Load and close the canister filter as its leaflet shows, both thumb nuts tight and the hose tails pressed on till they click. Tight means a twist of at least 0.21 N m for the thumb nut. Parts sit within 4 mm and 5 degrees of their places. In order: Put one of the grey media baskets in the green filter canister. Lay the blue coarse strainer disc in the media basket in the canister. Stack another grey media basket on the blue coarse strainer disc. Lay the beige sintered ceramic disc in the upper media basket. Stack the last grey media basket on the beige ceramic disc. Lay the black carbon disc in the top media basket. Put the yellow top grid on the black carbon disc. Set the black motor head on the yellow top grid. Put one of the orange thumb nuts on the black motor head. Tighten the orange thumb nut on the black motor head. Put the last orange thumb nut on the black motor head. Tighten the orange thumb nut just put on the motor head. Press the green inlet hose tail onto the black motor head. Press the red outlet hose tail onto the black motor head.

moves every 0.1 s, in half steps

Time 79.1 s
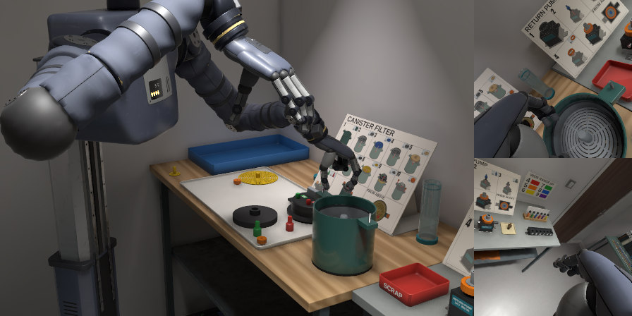C518 R512552466500600500595500470096t515488623i521606624m504606625r487607622l472604602e436542426 L562624594500600500401500484047t515484625i524422626m507422626r490460566l479461559e498596657

L440462575501476502500
L433486583501474502500
L432506584500472500500e439468571
L432520584500472500500
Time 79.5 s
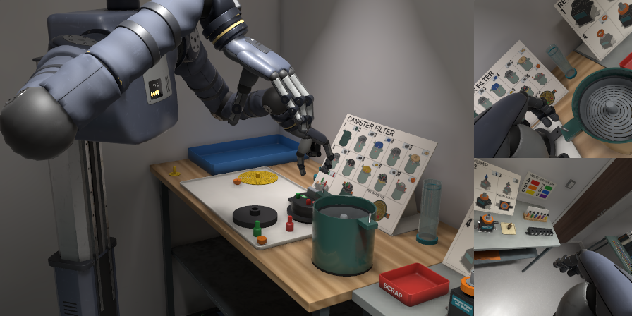C518 R512552467500600500596500470096t515488623i521606624m504606625r487607622l472604602e436542426 L547622611501600500406500465047t515484625i524422626m507422626r490460566l479461559e487591671

L433528583501472502500
L436536581501470502500
L438542580500470500500
L438546577500470500500
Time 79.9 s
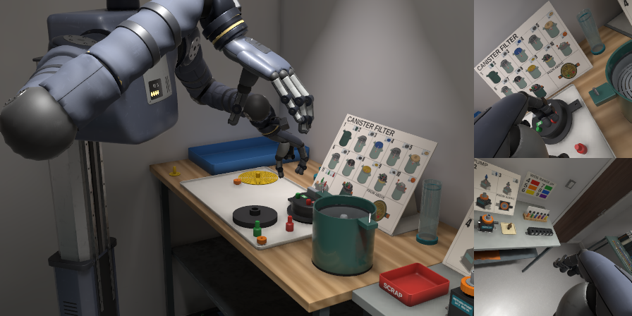C518 R512552467500600500595500470096t515488623i521606624m504606625r487607622l472604602e436542425 L533631629500600499416500445047t515484625i524422626m507422626r490460566l479461559e471581683

L440550575501472502500e439456533
L441556574503472500500e441462526
L442560571503474500500e441470519
L444564567500476500500e438480508
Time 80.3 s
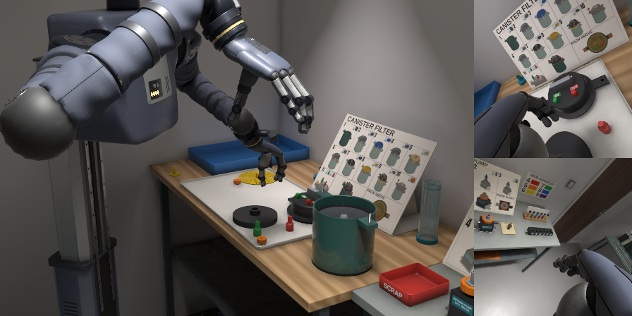C518 R512552467500600500595500470096t515488623i521606624m504606625r487607622l472604602e436542425 L520643644500600500429500430047t515484625i524422626m507422626r490460566l479461559e457573689

L448566564500478500500e443488502
L456564555501482502500e456498496
L467560542500486500500e467506493
L480546523500490500500
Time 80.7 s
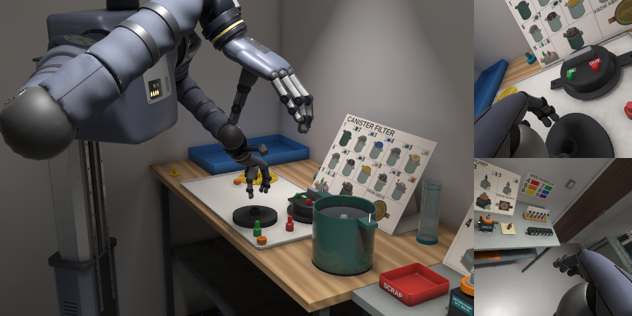C518 R512552467500600500595500470096t515488623i521606624m504606625r487607622l472604602e436542425 L511657655500600500438500421047t515484625i524422626m507422626r490460566l479461559e447572689

L492530509
L498514501500498500500
hold
hold
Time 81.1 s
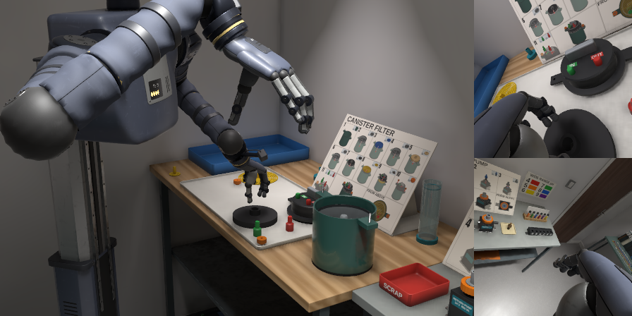C518 R512552467500600500595500470096t515488623i521606624m504606625r487607622l472604602e436542426 L511659656500600500440500420047t515484625i524422626m507422626r490460566l479461559e446574687

L498514501
L497528500501498502500
L499538498
L500542497t500495500i500505500m500505500
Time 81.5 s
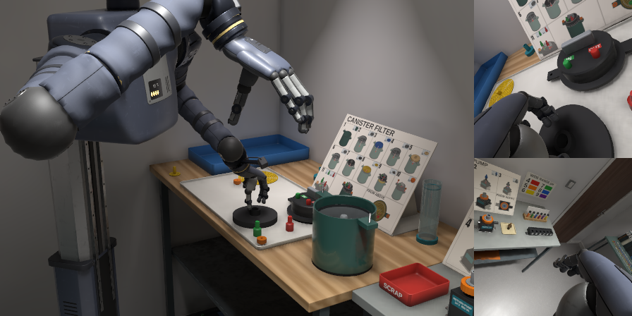C518 R512552467500600500595500470096t515488623i521606624m504606625r487607622l472604602e436542426 L511666655500600500441500420047t515484625i524422626m507423626r490460566l479461559e445578685

L499536498
L500524500t500495500i500506500m500506500e502512493
L500512500t500495500i500506500m500506500
L500504500t500496500i500506500m500506500
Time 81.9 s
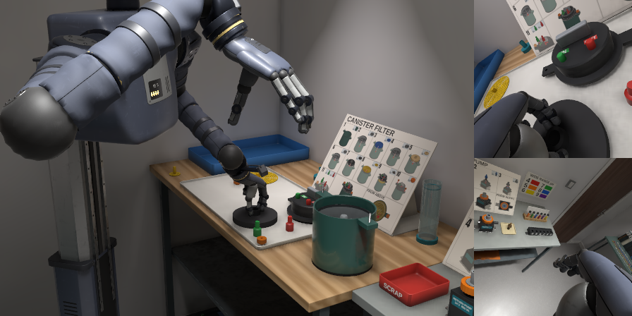C518 R512552467500600500595500470096t515488623i521606624m504606625r487607622l472604602e436542425 L511670655500600500440500420032t515478625i524430626m507431626r490460566l479461559e445581683

Lt500496500i500506500m500506500
Lt500500499i500506500m500501500
Li500506500
Lt500493499i499502499m500504498
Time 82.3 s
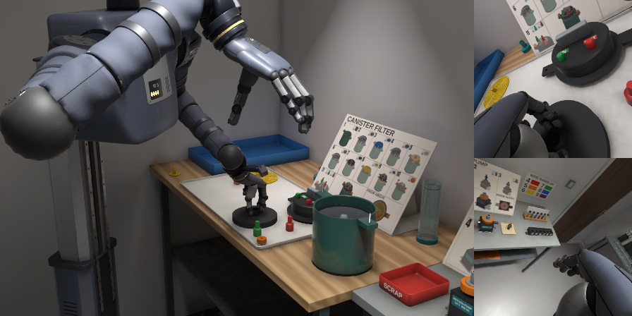C518 R512552467500600500595500470096t515488623i521606624m504606625r487607622l472604602e436542425 L511670655500600500440500420030t515479624i524436626m507432626r490460566l479461559e445581683

Lt501486498i499503499m500507498r500500497l500500497
Lt501489499i499501499m500504499
Lt501490498i499504499m499505499r500500497l501500497
Lt501489498m499506498r500500497l501499498
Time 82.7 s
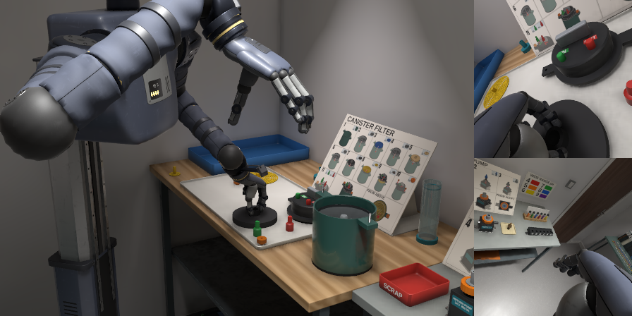C518 R512552467500600500595500470096t515488623i521606624m504606625r487607622l472604602e436542425 L511670655500600500440500420028t515476624i524434626m506433626r490460562l479461556e445581683

L500498503t501488497i499506498m500507497l501499498
L500484503r500500497l500500498
L500466500500502500500l500500498
L503444498500506500500i500505499r500499497l500500498
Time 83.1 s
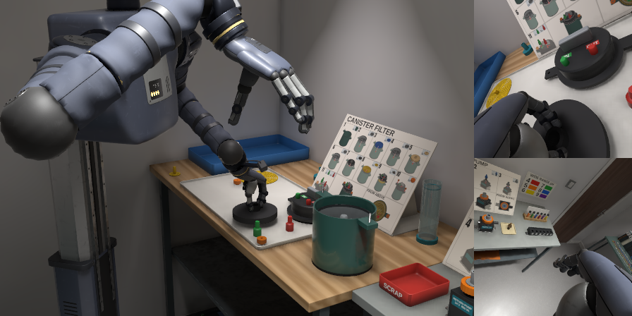C518 R512552467500600500595500470096t515488623i521606624m504606625r487607622l472604602e436542425 L511666655500600500439500420027t515476624i524435625m507433625r490460559l479460554e445579684

L508424494500514500500m499506498l500499498e519444534
L519410485500520500500t500486497m499507498r500499498l500499498e533432538
L530406479500524500500t500485496i499506498r500499498e543432532
L542412472500526500500t501483496i499507498m500509497l500499499e548442526
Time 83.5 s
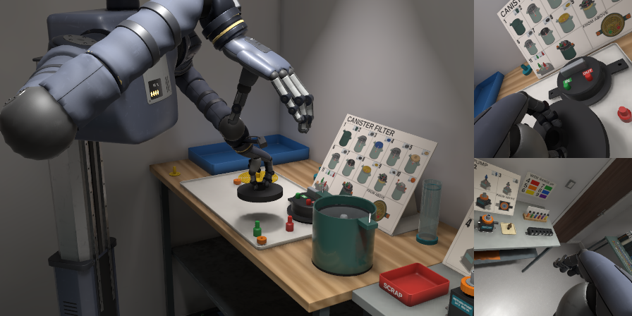C518 R512552467500600500595500470096t515488623i521606624m504606625r487607622l472604602e436542426 L516646652500600500428500431027t515475624i524435625m506433626r490458556l478459551e451566692

L552420466500526500500t501484496r500499499e558454518
L560426460500528500500r499499499e566464509
L562432453500530500500e572466504
L563438445500530500500e583468498
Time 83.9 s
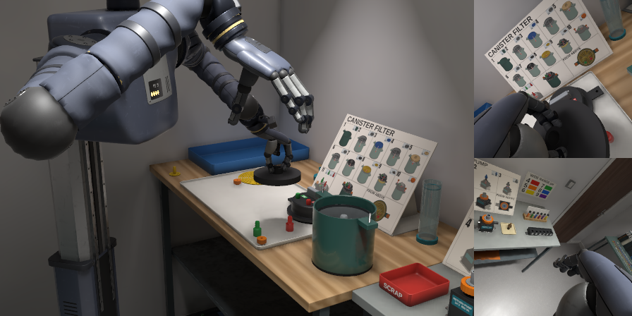C518 R512552467500600500595500470096t515488623i521606624m504606625r487607622l472604602e436542426 L529631643500600500415500448026t515475624i524435625m506433626r489457556l478458551e465557695

L560446437500530500500e593462495
L550456440500528500500e580472488
L539464446500524500500e537518486
L535468447499522498500e504568482
